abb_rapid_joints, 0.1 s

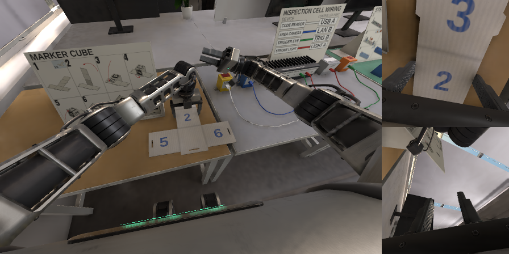R joints 59 33 -59 47 -10 68 130, 615 -145 965, 27 94 21, -60 -1 80, 44. L joints 60 -9 -62 49 -133 92 51, 507 -55 758, 1 0 -100, 2 -100 0, 105. Torso joints 350. Base. Head -9 55. Camera 111 -12 1212, 57 -9 -82, -16 -99 0
T_ROB_R: MoveAbsJ [58.5,32.6,-59.1,46.7,-10.3,68.0,129.7], vmax, fine, tool0;
T_ROB_R: g_MoveTo 44.2;
T_ROB_L: MoveAbsJ [60.5,-9.2,-62.2,49.3,-133.3,91.8,51.5], vmax, fine, tool0;
T_ROB_L: g_MoveTo 104.8;
Set_torso [349.8];
Set_base [0.0,0.0,0.0];
Set_head [-9.1,55.0];

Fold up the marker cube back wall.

T_ROB_R: MoveAbsJ [58.5,32.5,-59.1,46.7,-10.3,67.9,129.7], vmax, fine, tool0;
T_ROB_L: MoveAbsJ [59.6,-5.5,-63.8,60.5,-136.1,93.3,57.1], vmax, fine, tool0;
T_ROB_L: g_MoveTo 91.9;
